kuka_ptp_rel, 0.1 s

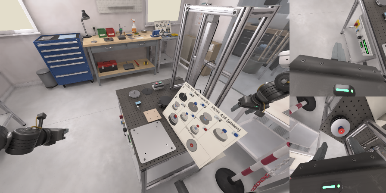R joints 86 83 -89 84 -70 -4 115, 466 -674 971, 30 -7 -95, 41 91 7, 70. L joints 35 53 -31 118 -69 -42 -75, 557 329 943, 65 -16 -74, -24 -97 0, 0. Torso joints 773. Base. Camera 133 -18 1478, 74 -16 -65, -21 -98 0

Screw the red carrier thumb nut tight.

R: PTP_REL {A1 -0.03, A2 1.91, A3 0.40, A4 2.34, A5 1.30, A6 -0.45, A7 0.35}
L: PTP_REL {A1 0.01, A2 -0.03, A3 -0.01, A4 -0.06, A5 0.01, A6 0.00, A7 -0.04}
